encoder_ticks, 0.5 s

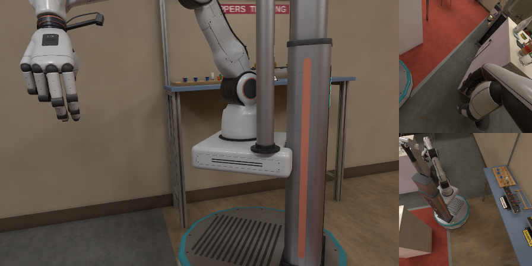R joints -52 22 80 0 88 -110, 348 501 853, 13 -16 -98, -63 75 -20, 32, tips 21 40 176, 34 93 177, 9 93 178, -14 58 94, -30 55 85. Torso joints 279. Base. Camera -241 1014 934, 41 -88 -21, -91 -41 -5
1457,2293,2964,2047,3052,798,32,21,40,176,34,93,177,9,93,178,-14,58,94,-30,55,85,279,0,0,2048

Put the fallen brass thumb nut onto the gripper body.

1458,2292,2957,2043,3060,798,32,21,40,176,34,93,178,9,93,178,-14,58,94,-30,55,85,227,0,0,2048
